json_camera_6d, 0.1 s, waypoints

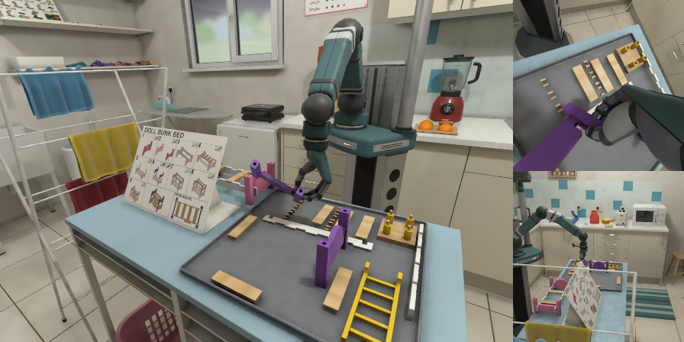R 129 59 753, -56 71 42, 79 62 1, 15, tips 17 31 124, 21 63 125, 4 61 125. Base. Camera 462, -4 -93 -37
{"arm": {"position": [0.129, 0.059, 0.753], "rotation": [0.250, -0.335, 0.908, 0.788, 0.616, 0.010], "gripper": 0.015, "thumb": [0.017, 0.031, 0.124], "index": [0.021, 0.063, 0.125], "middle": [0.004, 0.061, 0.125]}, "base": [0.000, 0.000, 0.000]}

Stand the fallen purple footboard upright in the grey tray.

{"arm": {"position": [0.121, 0.061, 0.741], "rotation": [0.369, -0.077, 0.926, 0.682, 0.699, -0.214], "gripper": 0.001, "thumb": [0.018, 0.048, 0.119], "index": [0.020, 0.053, 0.122], "middle": [0.004, 0.054, 0.122]}, "base": [0.000, 0.000, -0.001]}
